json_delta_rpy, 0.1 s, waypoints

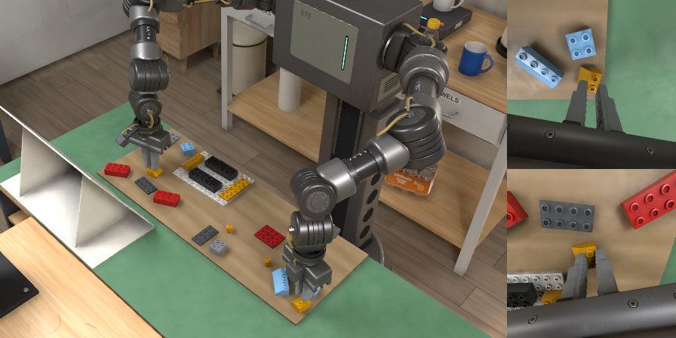R 575 -202 39, 0 0 -100, 27 -96 0, 13. L 617 385 61, 0 0 -100, 20 98 0, 13. Base. Camera 1321 879 1172, -55 -51 -66, -70 71 3

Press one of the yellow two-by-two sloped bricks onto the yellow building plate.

{"right": {"position": {"x": 0.1, "y": -0.1, "z": -0.2}, "rotation": {"roll": 0.0, "pitch": -0.3, "yaw": 0.7}, "grip": 0.00}, "left": {"position": {"x": 0.1, "y": 0.0, "z": 0.5}, "rotation": {"roll": 0.0, "pitch": -0.2, "yaw": -0.6}}, "base": {"forward": 0.3, "left": 0.0, "turn_left": 0.0}}
